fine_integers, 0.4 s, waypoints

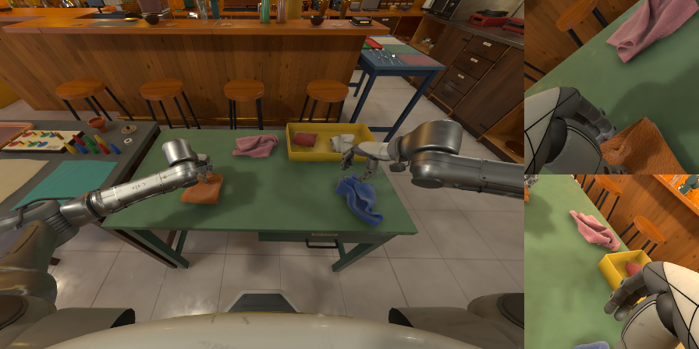R 520 -313 961, 0 0 -100, 86 50 0, 47, tips 13 19 134, 25 82 135, 7 83 135, -11 83 131. L 600 234 834, -13 0 -99, -99 0 13, 20, tips 16 -33 134, 25 -69 135, 7 -69 135, -11 -69 131. Base. Head 0 50. Camera 132 -1 1414, 64 0 -77, 0 -100 0
52001,-31316,96120,15665,27227,67,4739,1338,1892,13408,2463,8227,13522,662,8275,13527,-1143,8292,13098,59988,23359,83425,21526,-21624,-1403,2015,1559,-3258,13424,2455,-6879,13545,654,-6908,13505,-1110,-6944,13126,0,0,0,-16,8715

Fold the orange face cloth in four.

52005,-31321,96113,15665,27224,66,4754,1327,1942,13383,2460,8232,13520,656,8200,13521,-1140,8297,13094,60593,23243,83414,22277,-22380,169,2668,1479,-2830,13428,2455,-7290,13544,654,-7228,13502,-1113,-7356,13128,-14,-2,1,-11,8715
